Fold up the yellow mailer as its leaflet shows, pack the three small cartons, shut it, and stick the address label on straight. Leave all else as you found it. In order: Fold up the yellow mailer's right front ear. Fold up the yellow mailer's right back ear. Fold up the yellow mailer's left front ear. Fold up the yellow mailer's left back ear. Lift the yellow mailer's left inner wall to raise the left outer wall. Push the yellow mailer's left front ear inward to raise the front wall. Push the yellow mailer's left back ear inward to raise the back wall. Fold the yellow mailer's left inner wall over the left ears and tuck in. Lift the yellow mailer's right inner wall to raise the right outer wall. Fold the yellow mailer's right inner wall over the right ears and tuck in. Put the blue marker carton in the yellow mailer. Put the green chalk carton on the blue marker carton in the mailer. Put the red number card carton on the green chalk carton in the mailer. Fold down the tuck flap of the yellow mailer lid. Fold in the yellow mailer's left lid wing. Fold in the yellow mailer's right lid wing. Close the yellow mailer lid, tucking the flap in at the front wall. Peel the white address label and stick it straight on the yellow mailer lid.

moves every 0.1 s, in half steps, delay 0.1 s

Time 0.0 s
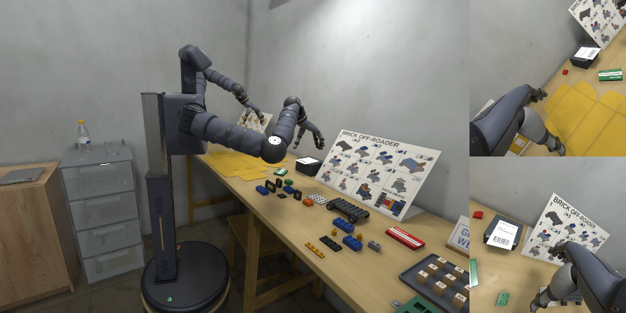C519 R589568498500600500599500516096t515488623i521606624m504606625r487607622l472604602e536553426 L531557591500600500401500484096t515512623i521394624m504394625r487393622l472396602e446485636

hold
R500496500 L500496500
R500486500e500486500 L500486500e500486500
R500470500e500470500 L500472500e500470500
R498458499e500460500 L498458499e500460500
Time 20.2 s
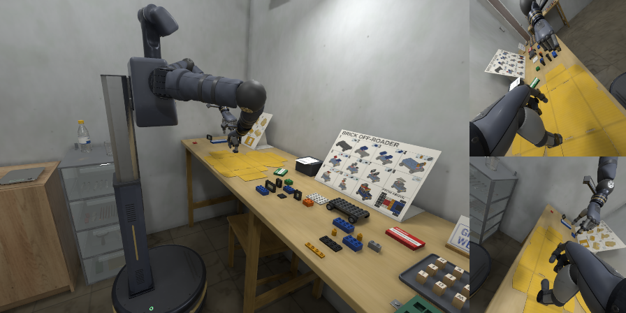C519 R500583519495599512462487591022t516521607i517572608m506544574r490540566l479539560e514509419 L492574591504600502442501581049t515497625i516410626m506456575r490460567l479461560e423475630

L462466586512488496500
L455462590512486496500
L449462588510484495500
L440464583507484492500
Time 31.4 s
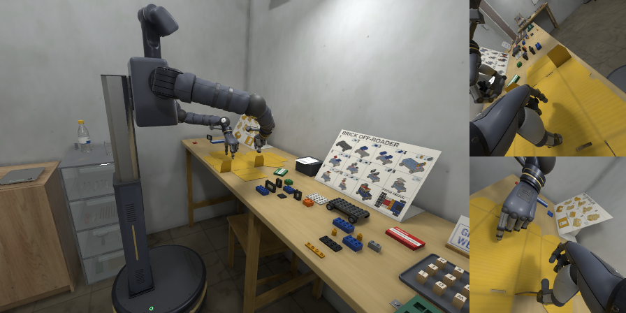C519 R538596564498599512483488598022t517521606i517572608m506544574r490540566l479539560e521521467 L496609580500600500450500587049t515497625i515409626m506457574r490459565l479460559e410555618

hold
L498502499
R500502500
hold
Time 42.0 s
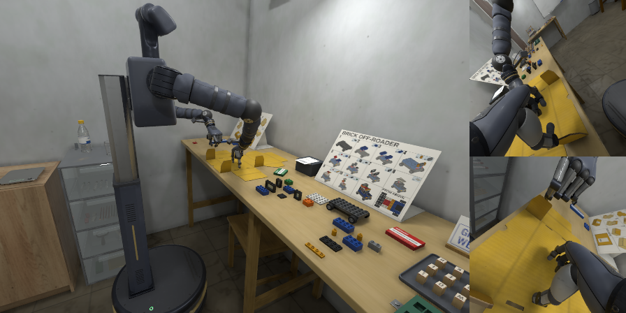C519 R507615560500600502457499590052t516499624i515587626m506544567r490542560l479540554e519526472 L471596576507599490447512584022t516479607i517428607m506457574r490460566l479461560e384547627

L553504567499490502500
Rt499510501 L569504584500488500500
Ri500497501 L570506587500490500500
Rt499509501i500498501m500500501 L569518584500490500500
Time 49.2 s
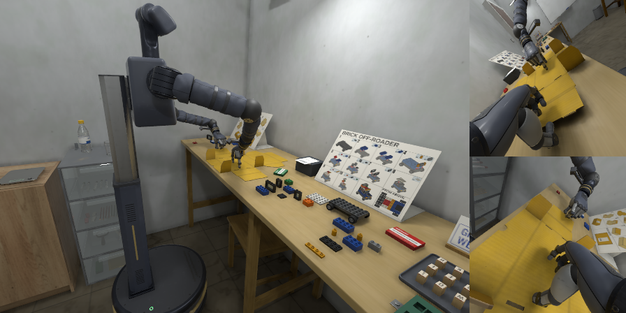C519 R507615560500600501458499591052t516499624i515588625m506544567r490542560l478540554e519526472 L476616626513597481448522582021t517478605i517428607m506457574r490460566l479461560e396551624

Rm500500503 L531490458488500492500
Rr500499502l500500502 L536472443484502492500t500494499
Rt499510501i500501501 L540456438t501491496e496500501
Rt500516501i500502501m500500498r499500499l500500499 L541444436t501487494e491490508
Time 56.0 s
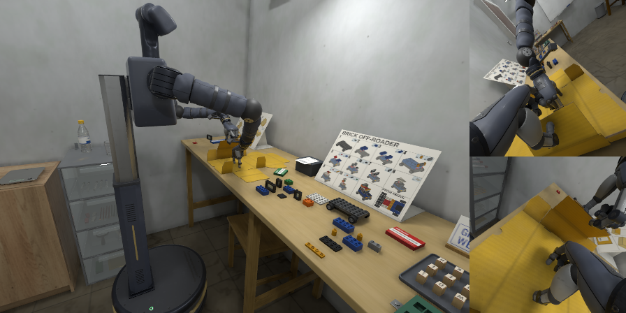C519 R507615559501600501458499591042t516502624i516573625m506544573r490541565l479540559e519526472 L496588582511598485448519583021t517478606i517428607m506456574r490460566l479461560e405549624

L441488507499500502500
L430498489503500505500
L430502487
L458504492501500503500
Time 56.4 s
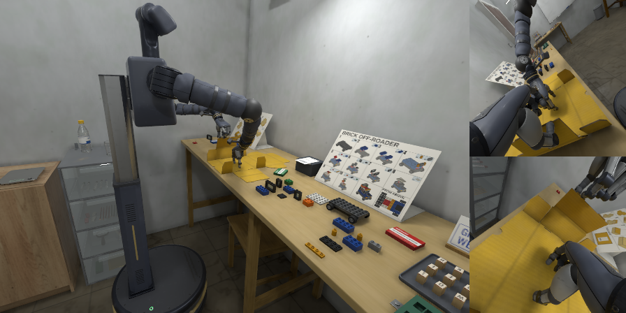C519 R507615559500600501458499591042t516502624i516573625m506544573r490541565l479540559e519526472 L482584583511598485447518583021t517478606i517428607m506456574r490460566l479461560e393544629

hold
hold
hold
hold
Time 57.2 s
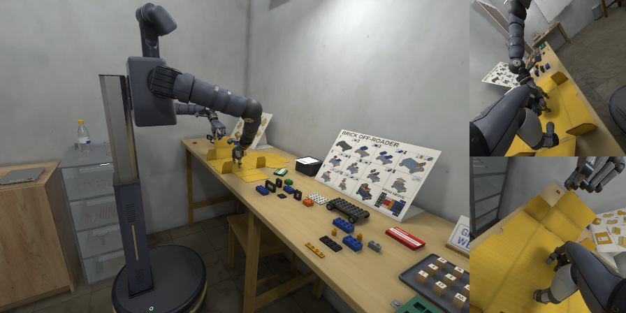C519 R508615558500600501458499591040t515506625i515577625m506544573r490541565l479540559e519525471 L475588579510598486447518583021t517478606i517428607m506456574r490460566l479461560e386543630

R498542493 L458560444
R497544495 L457568454
L462576468
L477584486
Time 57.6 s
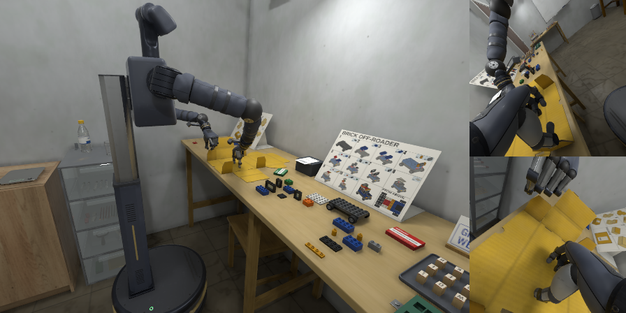C519 R508615558500600501458499591039t515507625i515579626m506544573r490541565l479540559e519526471 L465601567510598486447517583021t517478606i517428607m506456574r490460566l479461560e379547626

L500580500
L523542512
L541500522
L547472524
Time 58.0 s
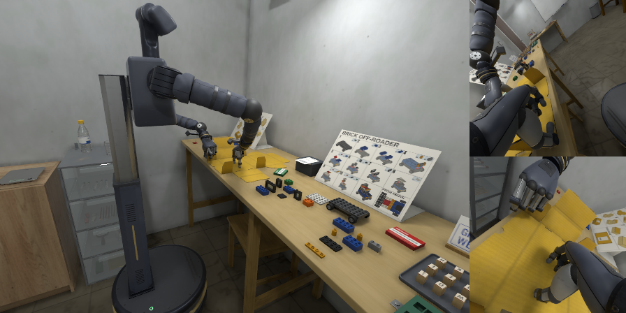C519 R508615558500600501458499591039t515506625i515578626m506544573r490541565l479540559e519526471 L465613567510598485447518583021t517478606i517428607m506456574r490460566l479461560e378552623

L545462524t498500501
L550464527t495500501
L556470529t494500500
L561478531t492500500
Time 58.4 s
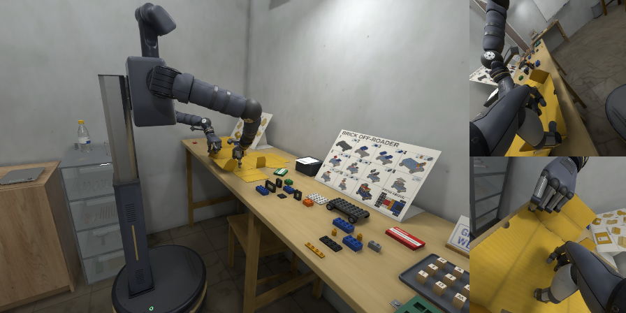C519 R508615558501600501458499591039t515507625i515578625m506544573r490541565l479540559e519526471 L472605570510598486447517583022t522479606i517428607m506456574r490460566l479461560e384551624

L562490534t491500500
L562500534t491500500
L561510533t492500500
L561518531
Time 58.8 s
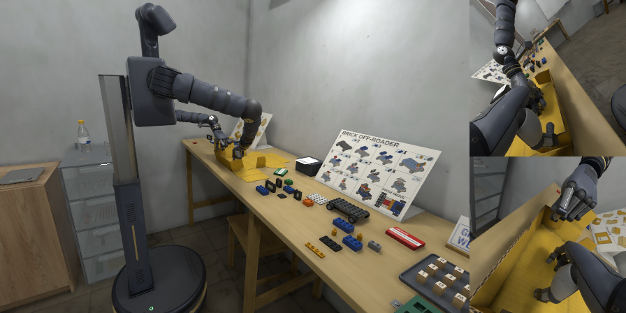C519 R508615558501600501458499591039t515506625i515578625m506544573r490541565l479540559e519526471 L483602576510599486447517583022t515479606i517428607m506456574r490460566l479461560e392552624

L550522526
L507506504t499500501e503496505
L461490485t500500501
L437484474t502501501
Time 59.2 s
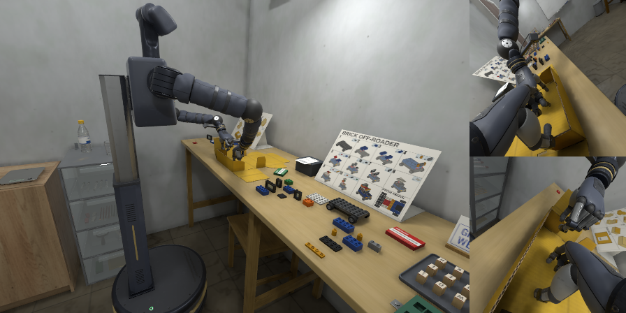C519 R508615558500600501458499591039t516506625i516578626m506544573r490541565l479540559e519526471 L488602578510599486447517583021t511478606i517428607m506456574r490460566l479461560e398553623

L438482473t504501501
L472464488t505501501
L513440511497496501500t504500500
L547438531497490501500
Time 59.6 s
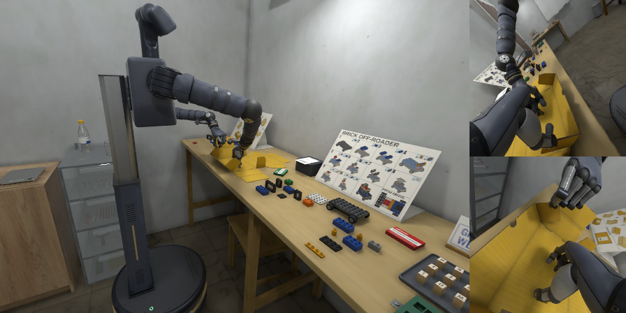C519 R508615558500600501458499591039t515506625i515578625m506544573r490541565l479540559e519526470 L478594574510598486447517583022t515479607i517428607m506456574r490460566l479461560e389549626

L561452539497486501500
L545474528499490502500
L521494513
L507504504500498500500
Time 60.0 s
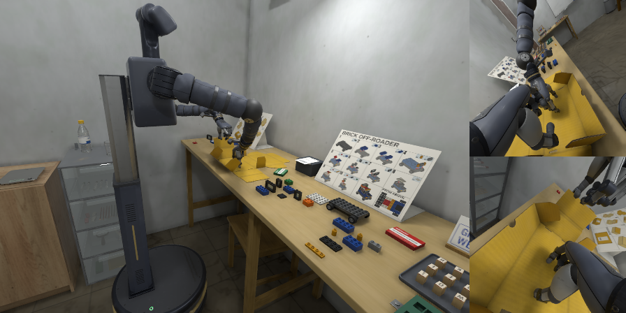C519 R508615558500600501458499591039t516506625i515578626m506544573r490541565l479540559e519526471 L487585579511599486441517579022t517479607i517428607m506456574r490460566l479461560e394546628

hold
hold
L546514526501496496500
L586524546503490492500
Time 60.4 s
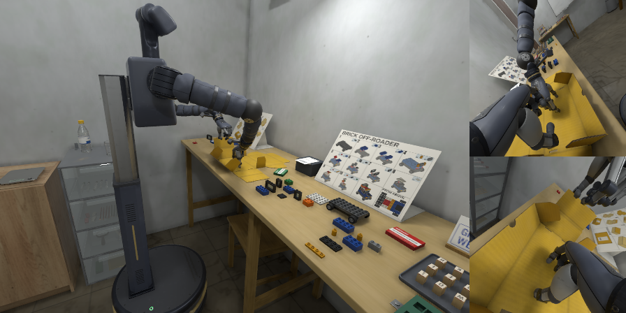C519 R508615558500600501458499591039t516506625i515578626m506544573r490541565l479540559e519526471 L487585579512598487440518578022t517479607i517428607m506456574r490460566l479461560e394546628

L602528554503488491500
L602530554503488491500
L602528554503488491500
L602528554503486491500
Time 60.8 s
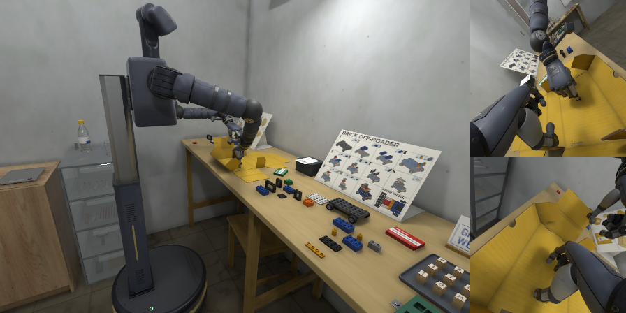C519 R508615558500600501458499591039t516506625i515578626m506544573r490541565l479540559e519526471 L508591590519598490435520573022t517479607i517428607m506456574r490460566l479461560e406550624

L602528554506486489500
L600530553506488489500
L593544550505490491500
L580562544502492494500
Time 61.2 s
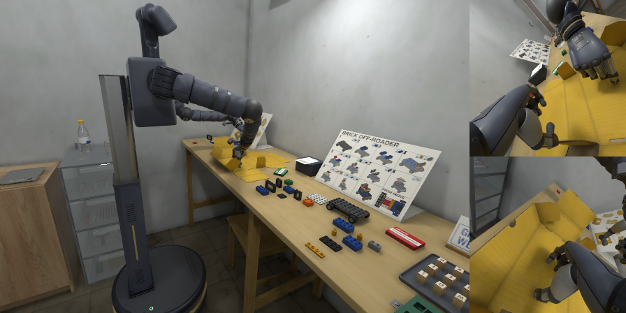C519 R508615558500600501458499591039t516506625i515578626m506544573r490541565l479540559e519526471 L528596601527596495430523568022t517479607i517428607m506456574r490460566l479461560e421551617

L554582529
L523588512
L491554497503502497500e490516492
L469506485506506496500
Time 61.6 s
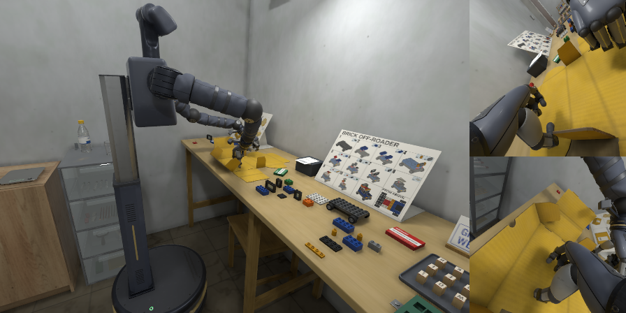C519 R508615558500600501458499591039t516506625i515578626m506544573r490541565l479540559e519526471 L536611604529596496429524566022t517479607i517428607m506456574r490460566l479461560e435552606

L460476480509512492500
L461466478510516491500
L460470476509518492500
L456476473509518492500t504501500
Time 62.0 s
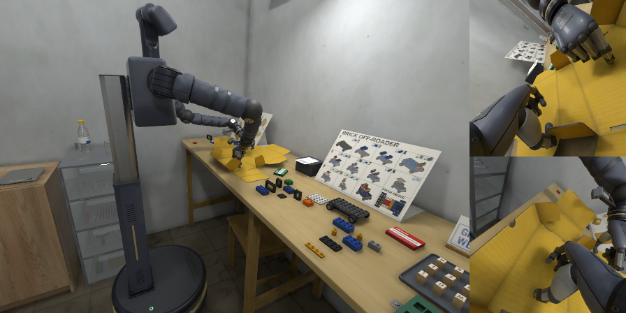C519 R508615558500600501458499591040t516506625i516578626m506544573r490541565l479540559e519526470 L528605600535594500438524574021t513478606i517428607m506456574r490460566l479461560e423555612

L449486470509516492500
L445494469509516492500t506501500
L445506469509516492500t506502500
L447516469509516492500t507502500
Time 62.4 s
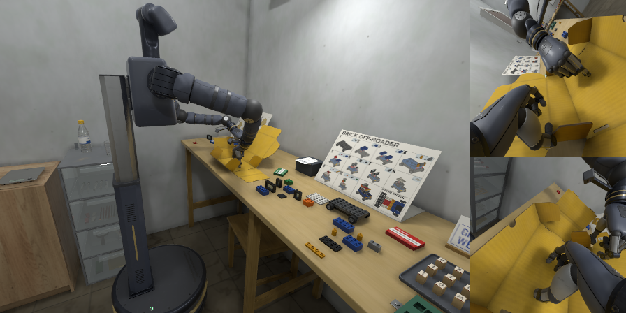C519 R508615558500600501457499591040t516506625i515578625m506544573r490541565l479540559e519526471 L517600594542591502449521584021t514478606i517428607m506456574r490460566l479461560e412555617

L448526472511514493500
R499542491 L455534476510514495500t506501501
R499532491 L475534487505508497500
R499516491 L496528499
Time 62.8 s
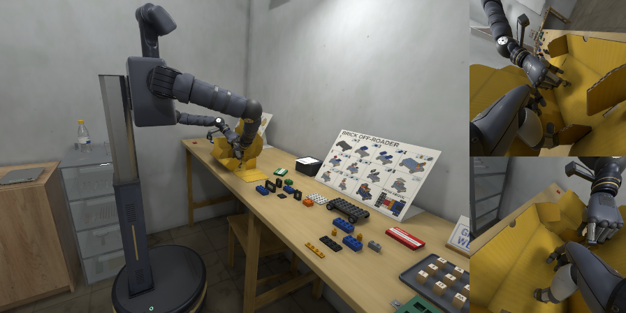C519 R508615558500600501458499591039t515507625i515578625m506544573r490541565l479540559e519526471 L507603588547588506460516590022t517479606i517428607m506456574r490460566l479461560e401556619

R501488490497500501500e508476494 L501526503
R501456492496500501500 L501526503
R508418488494500498500t500498499i501503499m500500501r500500501l500499501
R508408475492500497500 Lt506502502
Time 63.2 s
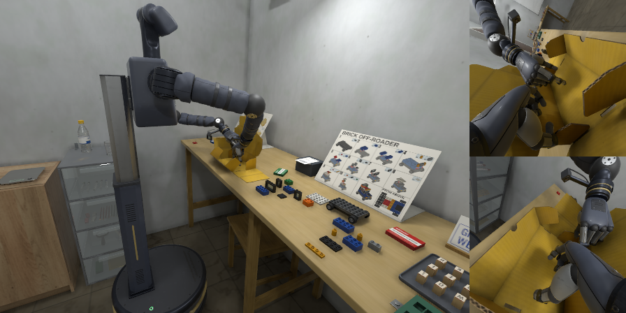C519 R508608556500600499457501590047t515504625i515589626m506544573r490541565l479540559e521520469 L507603588547588507459515590021t516478605i517428607m506456574r490460566l479461560e400556619

R507442479494500498500t500499500i500501500e510438482 Lt506503503
Re503472497
R503502503 Le499504497
hold
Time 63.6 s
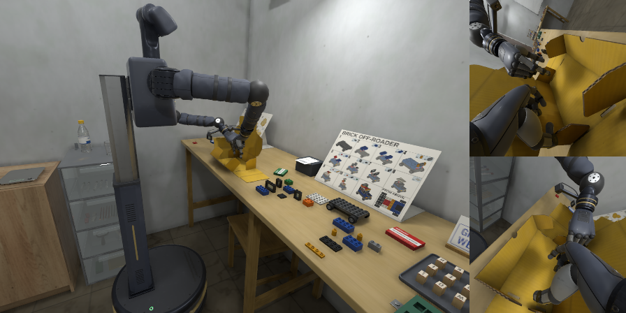C519 R508598552502600496457504590050t515503625i515591626m506544574r490541566l478539560e523508466 L507603588547588507459515590021t516478606i517428607m506456574r490460566l479461560e400557619

R503502503
hold
L503502503500500500500t507503503
hold
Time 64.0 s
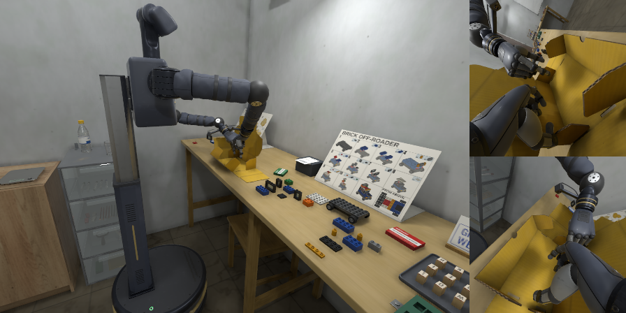C519 R508598552502600496457505590049t515503625i515591626m506544574r490541566l478539560e523508466 L507603588547588507459514590021t516478606i517428607m506456574r490460566l479461560e400556620

hold
hold
R500500500 Lt501501500
hold
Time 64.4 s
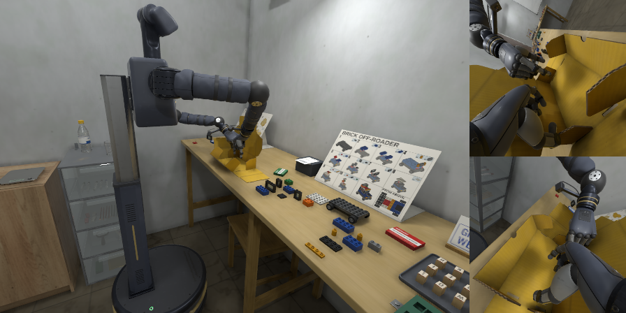C519 R509598552502600496457505590049t515503625i515591626m506544574r490541566l478539560e523508466 L507602588547588508459514590023t520480608i517428607m506456574r490460566l479461560e400555620

R499484483498500499500 L498518499496500501500t500500499
R497458459495500496500 L494530498491500501500t500500499
R487454432493500496500 L492534497t500499500
R478470410492500497500 Lt502500501
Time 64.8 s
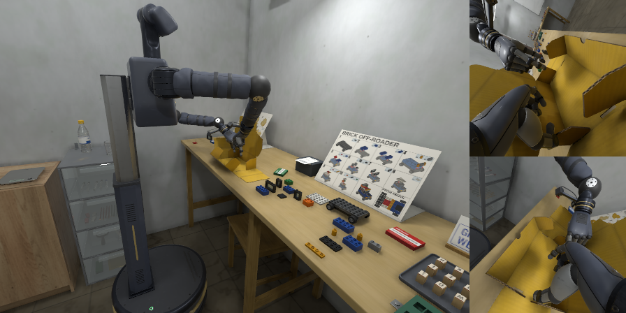C519 R508592546504600494458507590049t515503625i515591626m506544574r490541566l478539560e524504462 L506603588547588506459516590022t515479606i517428607m506456574r490460566l479461560e400556620

R474482401492500499500e495470416 L500530500
R476486401492500499500e490490406 Lt507501502
R483490431494500498500e489506427
R494498473496500499500 Lt508502502
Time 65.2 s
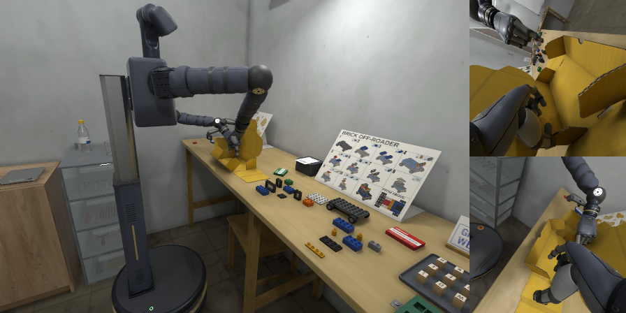C519 R502587525506599489458512590049t515503625i515591626m506544574r490541566l478539560e523496445 L506603587547588506459515590021t513478605i517428607m506456574r490460566l479461560e399556620

Lt509502502
Lt510502502
hold
R504502501 Lt511503503
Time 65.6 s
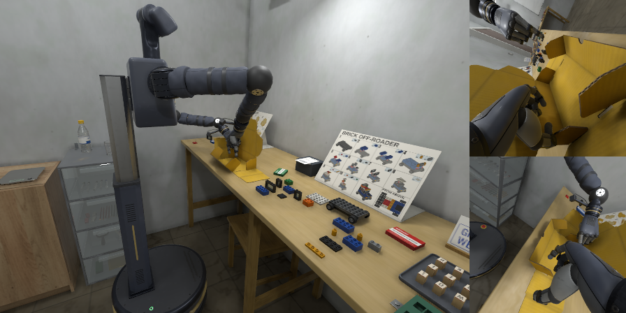C519 R501587523506599488458514590049t515503625i515591626m506544574r490541566l478539560e522497441 L506603588547588506459515590021t514478605i517428607m506456574r490460566l479461560e399556620

hold
R508502503 Lt511503503
R509504505 Lt512503502
hold
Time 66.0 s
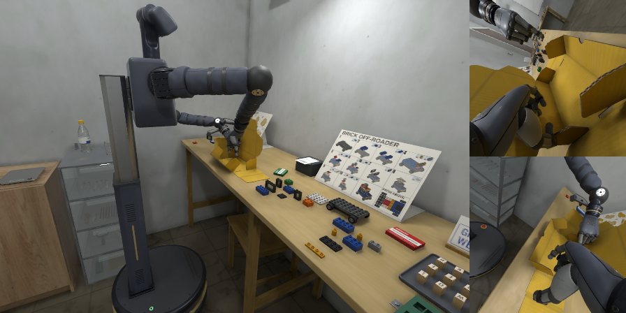C519 R502587523506599488458514590049t515503625i515591626m506544574r490541566l478539560e522497441 L506603587547588506459515590021t515478606i517428607m506456574r490460566l479461560e400556620

hold
hold
Rt502501500i500502500 Lt512503502
Rt525515500i502510498m500500512r500500502
Rt550541490i505532489m498520541r499502525l501498509
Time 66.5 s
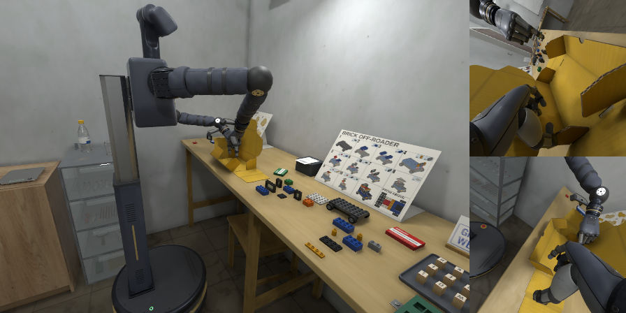C519 R502587523506599488458514590049t517504625i515592626m506544574r490541566l478539560e522497441 L507603587547588507459515590021t516479606i517428607m506456574r490460566l479461560e400556620

Rt553565472i508541480m497570548r494536552l494516537
Rt526576456i509538476m498602517r492590538l484557541
Rt491565458i507521484m500584490r494596508l478579517
Rt481539474l486563493
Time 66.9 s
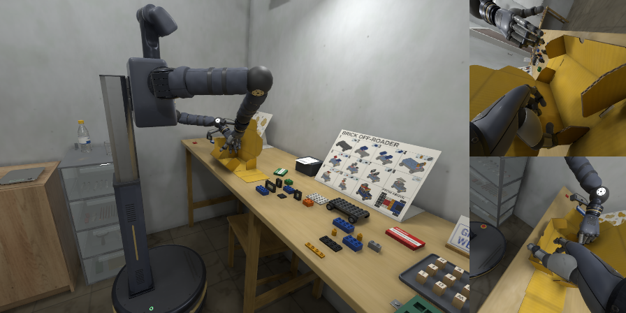C519 R502587523506599488458514590040t576577591i524637604m503627621r483601621l468572605e522497441 L507603587547588507459515590022t516479606i517428607m506456574r490460566l479461560e400556620

Rt491513490i501501499m501510492r501516490l495531483 Lt512503502
Rt496503499i499487509m501496502r500502498l500509492
Rt501498502i498464513m501473512r501486508l501500499
Rt502496504i497448505m500450510r502464509l505478510
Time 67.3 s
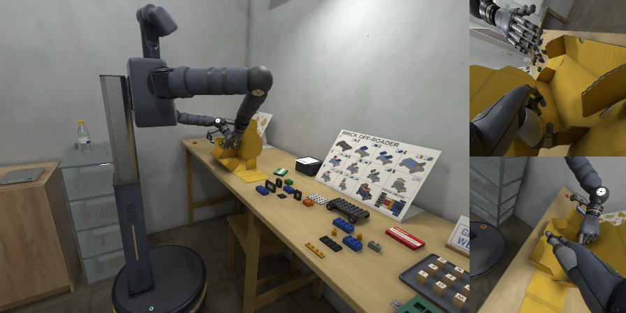C519 R502587523506599488458514590022t561602575i525633607m504644610r483636605l459620589e522497441 L507603587547588507459515590022t516479606i517428607m506456574r490460566l479461560e400556620

Rt505494504i498456495m500448499r503451503l507460507
Rt503497502i499477493m500466493r502460495l507456498
Rt502498501r501477491l504473493
Rt501499501i500498498m500495497
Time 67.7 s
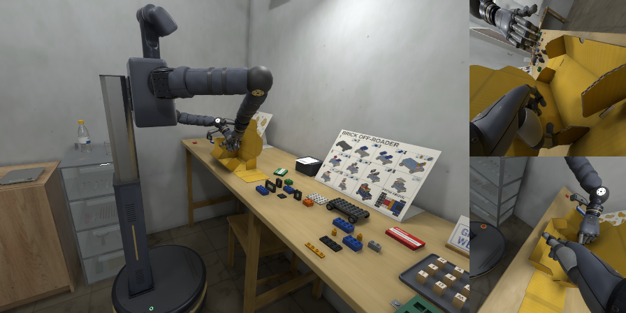C519 R502587523506599488458514590000t564597579i523582606m505587613r486584609l467575594e522497441 L507603587547588507459515590022t516479606i517428607m506456574r490460566l479461560e400556620

Rt501498501l501497498
R498504493498500499500i500499499
R485512470496500499500e494510473
R473526455494500498500e492526461
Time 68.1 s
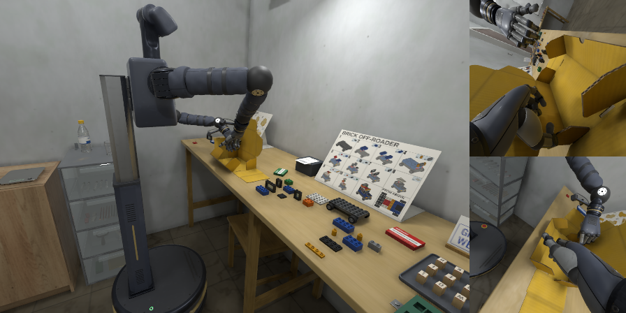C519 R501588522507599487458515590000t564596580i523581605m505584611r486578605l468569591e522497441 L507603587547588507459515590022t516479606i517428607m506456574r490460566l479461560e400556620

R469544462
R468556475
R470556483 L496532501491500501500t513503501
R483544494
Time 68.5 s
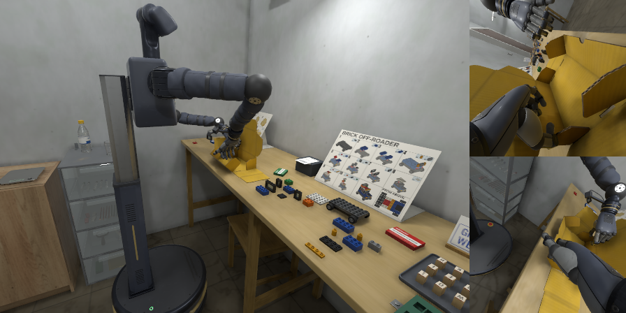C519 R494597513507599485458517589000t565596580i523581605m505584611r486578605l468569591e521504435 L507603587547588506460515590022t516479607i517428607m506456574r490460566l479461560e400556620

R515524511e500522506
R543506523e501514511
R554496529e503502516
R555494531e504498518
